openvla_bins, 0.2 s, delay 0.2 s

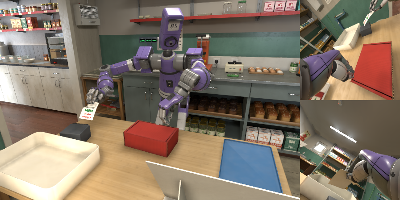R -326 14 1106, -20 72 -67, -14 -70 -71, 0, tips 14 39 124, 20 48 125, 5 52 125, -12 45 121. L 79 96 917, 3 94 35, 95 -13 29, 0, tips 15 -41 124, 21 -51 126, 4 -49 125, -13 -51 122. Base. Camera 580, -3 -94 -34

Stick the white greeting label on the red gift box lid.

164 130 117 129 134 130 0 128 128 128 128 128 128 128 128 128 128 128 128 128 128 128 128 128 128 0 128 128 128 128 128 128 128 128 128 128 128 128 128 128 128
